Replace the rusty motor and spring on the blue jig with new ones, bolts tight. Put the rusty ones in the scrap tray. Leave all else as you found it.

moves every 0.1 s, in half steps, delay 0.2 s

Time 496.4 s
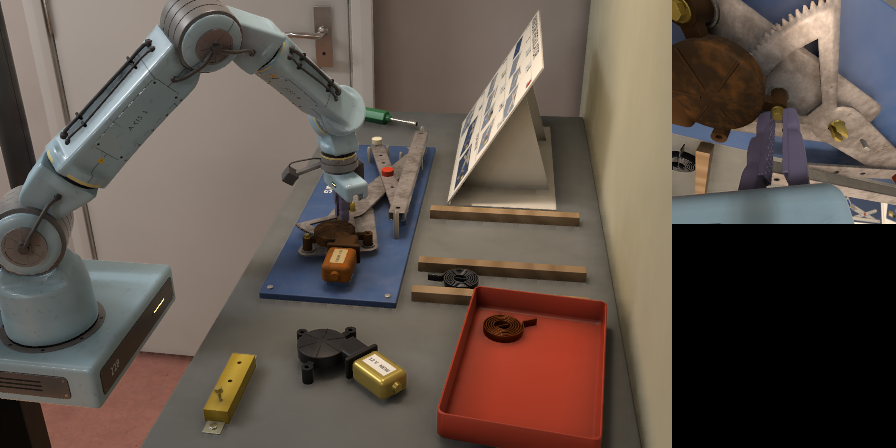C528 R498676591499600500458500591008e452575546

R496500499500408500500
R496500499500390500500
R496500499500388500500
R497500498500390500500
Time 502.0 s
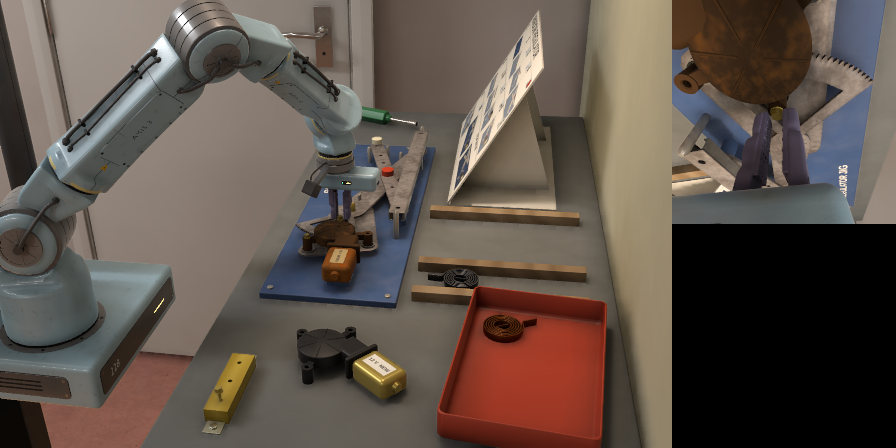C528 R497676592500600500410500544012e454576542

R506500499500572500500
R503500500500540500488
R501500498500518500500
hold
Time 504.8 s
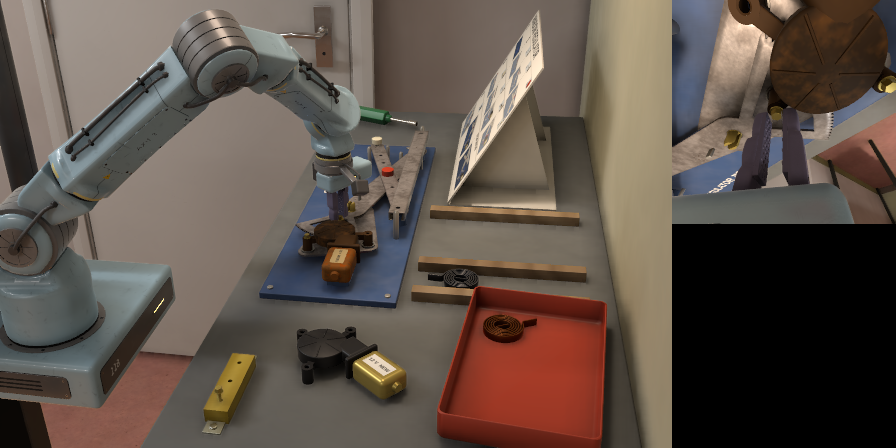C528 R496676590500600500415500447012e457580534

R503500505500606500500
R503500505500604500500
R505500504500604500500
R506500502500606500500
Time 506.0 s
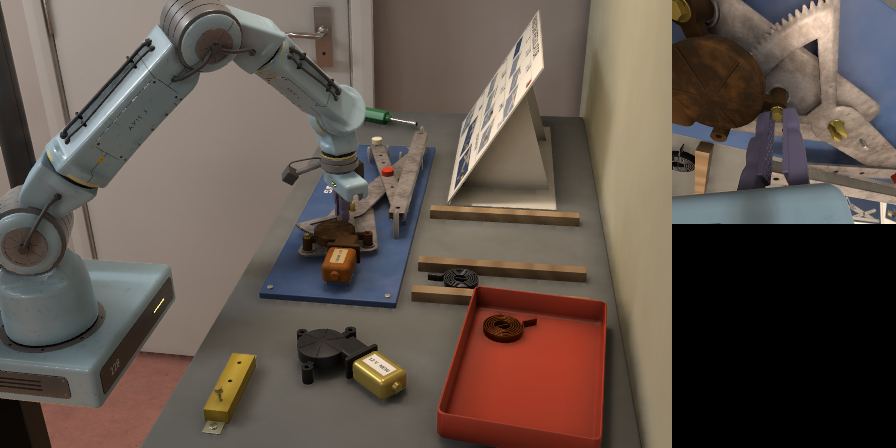C528 R498676592499600500458500591009e452575546

hold
R500500500500480500500
R497500500498434499500
R496500499498400499500
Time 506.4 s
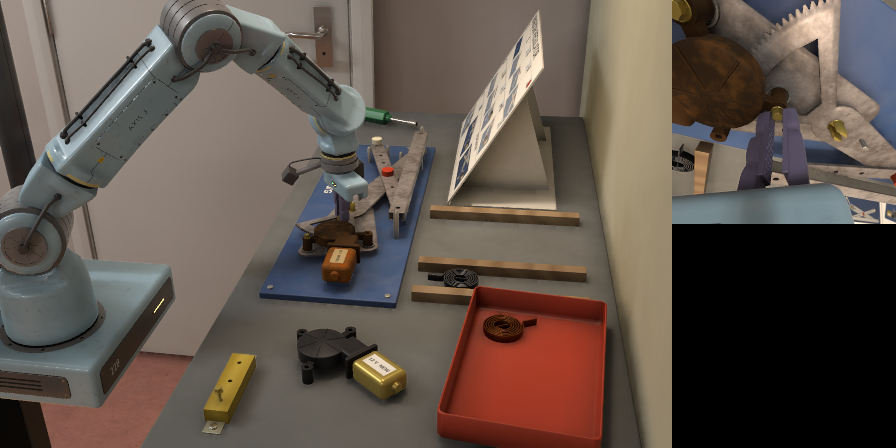C528 R498676592499600500452500588009e452575546

R496500499500390500500e517512465
R495500496500388500500
R495500496500390500500
R498500496500392500500
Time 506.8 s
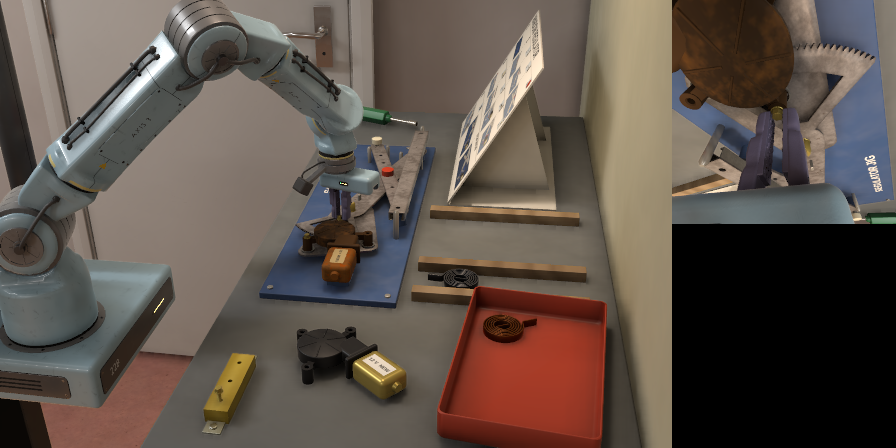C528 R497676592500600500407500538009e454577541

R498500496500394500500
R499500494500394500500e517518468
R499500494498400499500e519522466
R501500496498416499500
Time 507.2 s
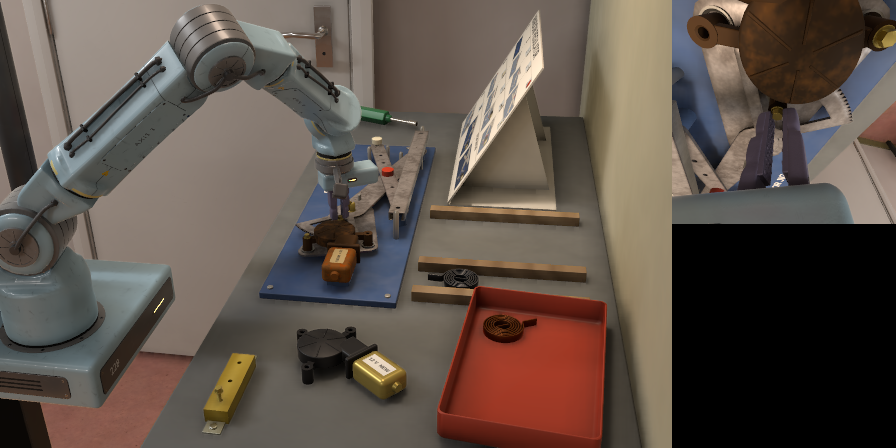C528 R496676591500600500409500458009e457579535

R501500498500446500500
R500500500500478500510
hold
R502500501500504500500
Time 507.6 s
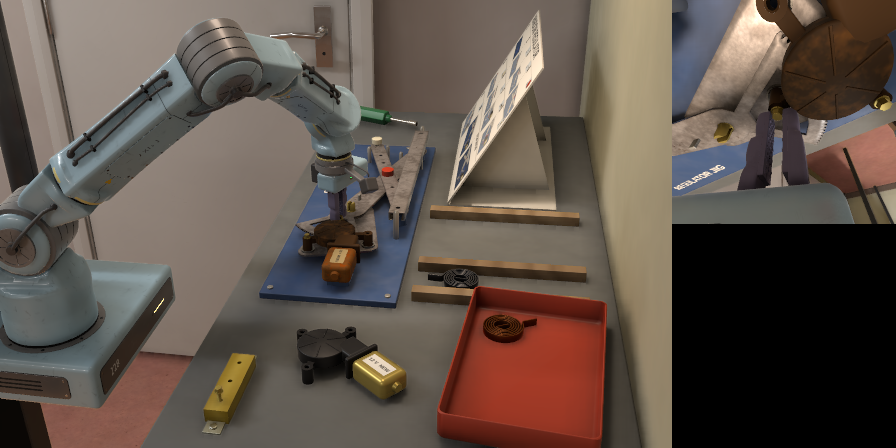C528 R496676590500600500443500418009e460583529

R500500503500536500500
R498500503500576500500
R498500506500596500492
R501500506500604500500
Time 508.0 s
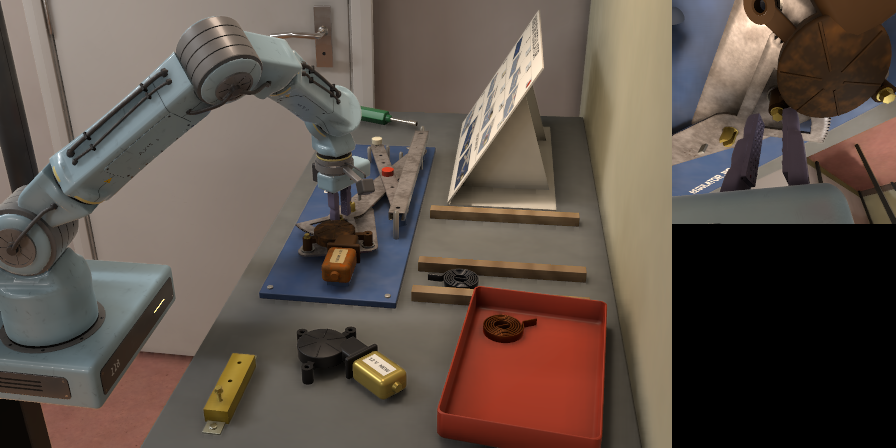C528 R496676590500600500429500430019e460582530

R502498507500606500500e489488524
R502498507500606500500
R505500504500604500500
R505500504500604500500
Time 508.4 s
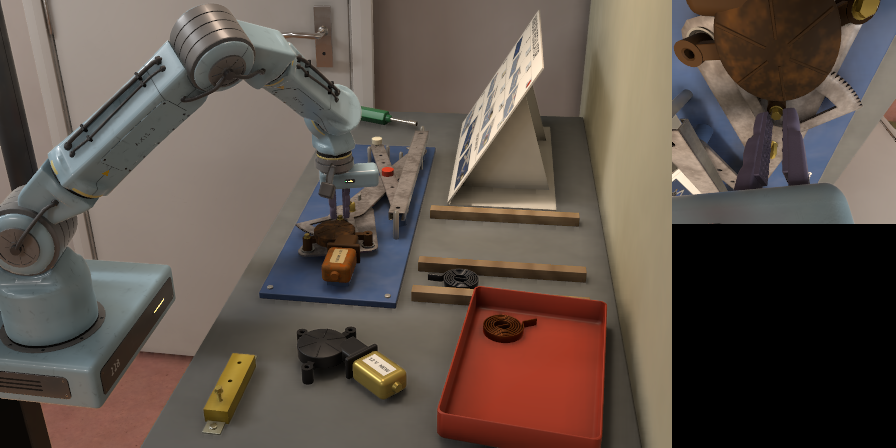C528 R497675591499600500401499512011e456578537

R506500502500604500500
R507500501500604500500
R507500498500582500500
R504500498500548500488e497498508
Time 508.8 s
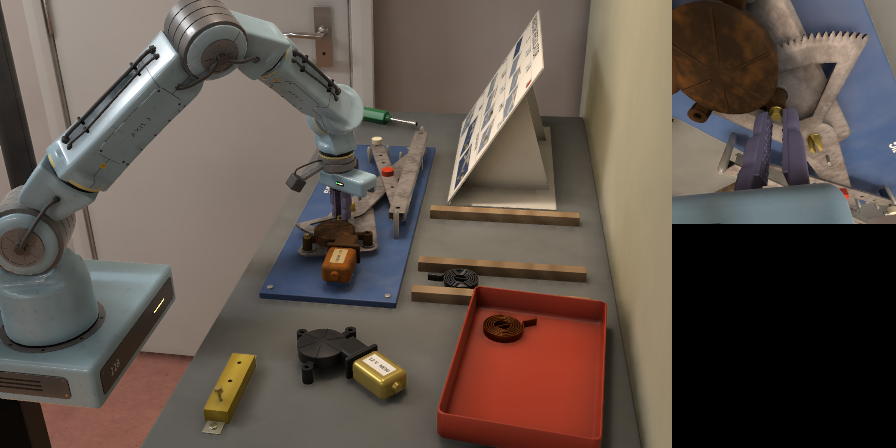C528 R498676592500600500431499572011e454577542

R501500498500520500500
hold
hold
hold
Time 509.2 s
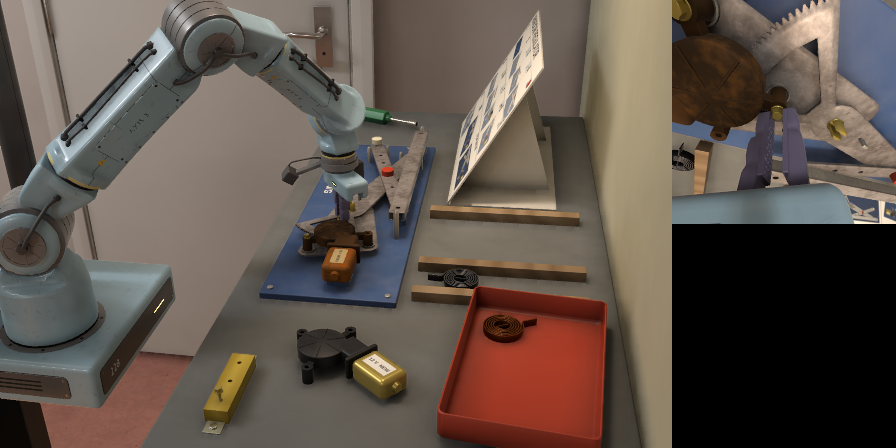C528 R498676592500600501458499591009e453576544

hold
hold
R498502499497466500500
R496502499497420500500
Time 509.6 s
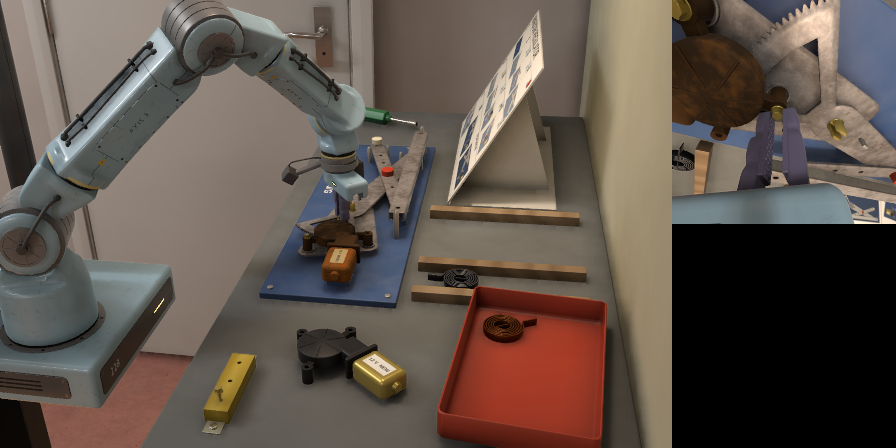C528 R498676592500600501458499591009e453576544

R496502499500394500500
R494502498500388500500
R495502496500388500500e517514468
R495500496500390500500
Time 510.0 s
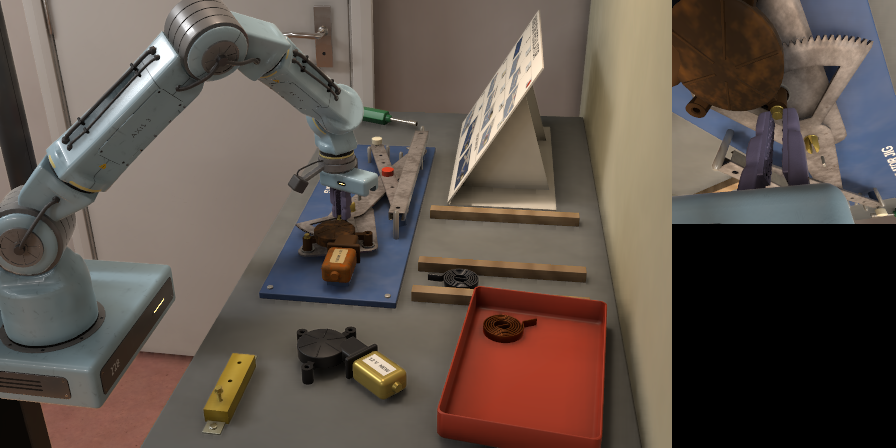C528 R497676592500600500414500551009e454577541

R497500495498394499500
R498502496498396499500e517520468
R499502494500398500500
R501500496499406502500
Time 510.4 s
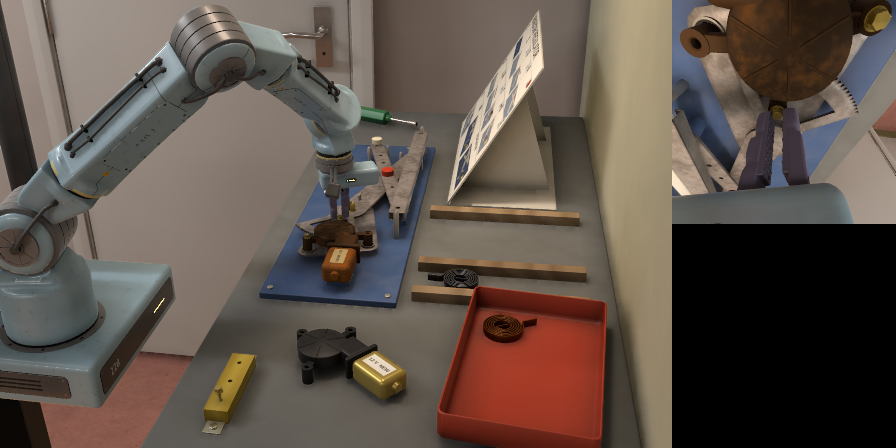C528 R496675591500600500404500471009e457579535

R501500496498422499500
R501502498500454500500
hold
hold
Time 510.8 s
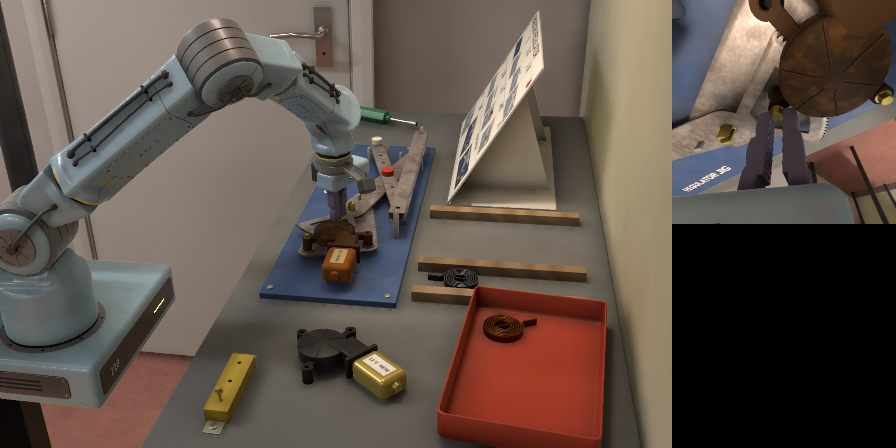C528 R496675590500600500440500420009e460583529

R502502501500500500500
hold
R502502501500500500510
hold
R502500501500508500500
R500500503500544500500e498496506
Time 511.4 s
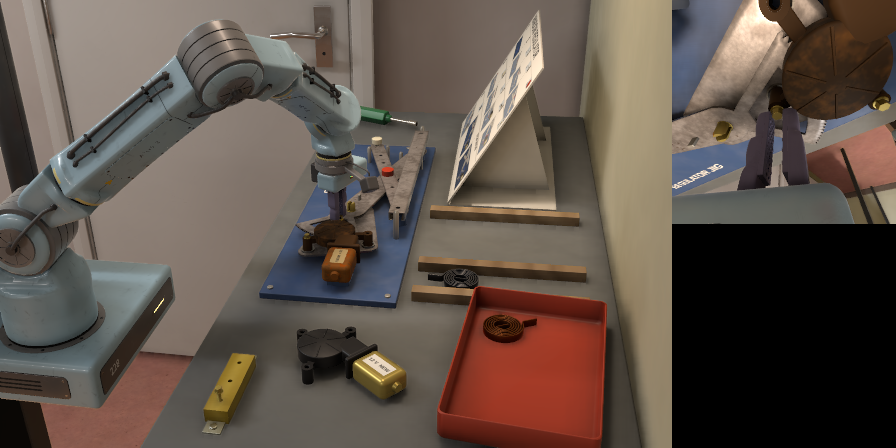C528 R496675590500600500443500418009e460583529

R499500504500582500500
R498500506500600500492
R499500507498604499500
R502500507498604499500e489488524
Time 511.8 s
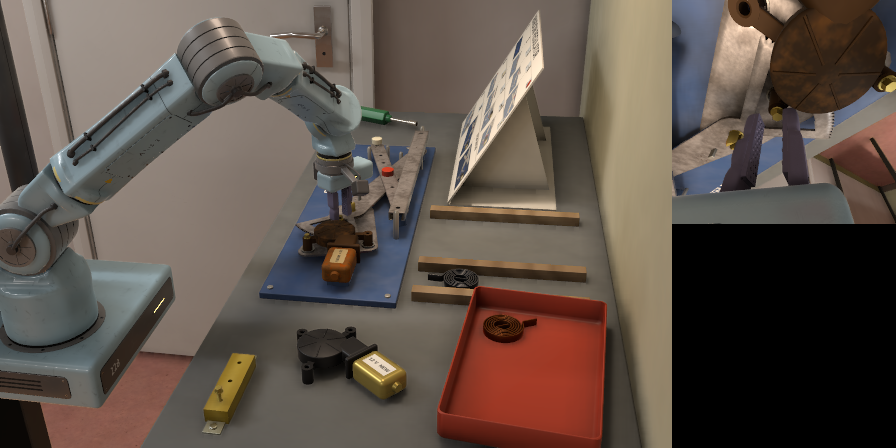C528 R496676590499600500420499440019e460582530

R503500505501606498500
R506500502500606500500
R505500504500606500500
R506500502500606500500
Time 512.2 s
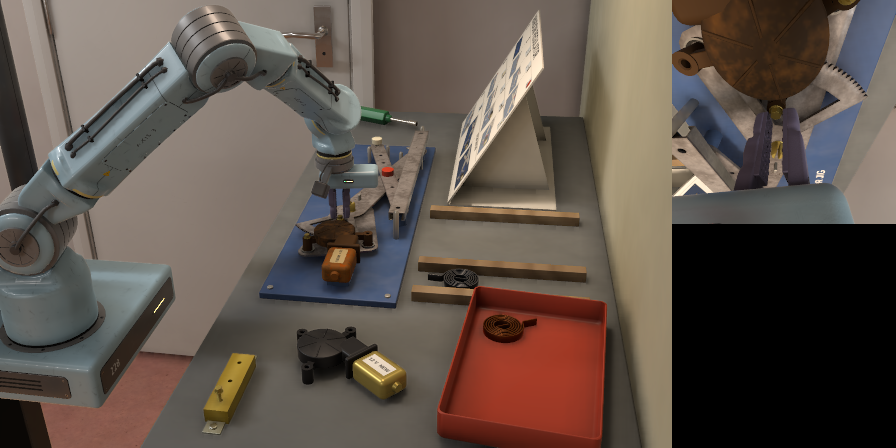C528 R497676591500600500401500515011e457579536

R507500501500602500500
R506500499500574500500
R504500498500542500488
R502500497500518500500
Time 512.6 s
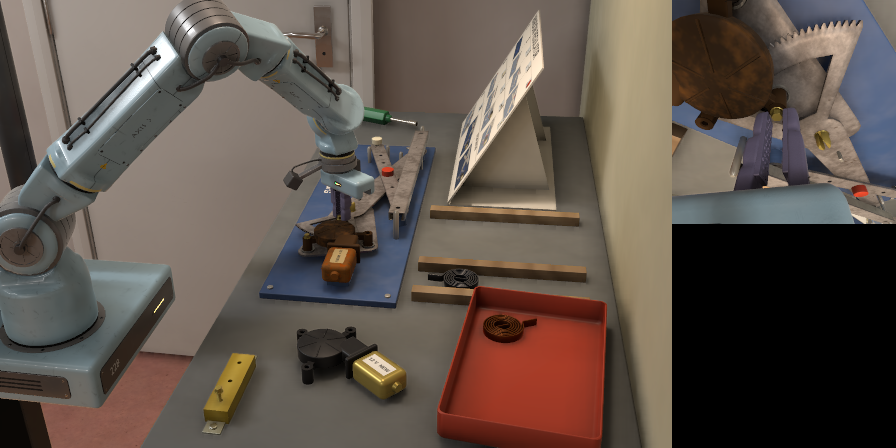C528 R498676592500600500447500585011e454576543

hold
hold
hold
hold
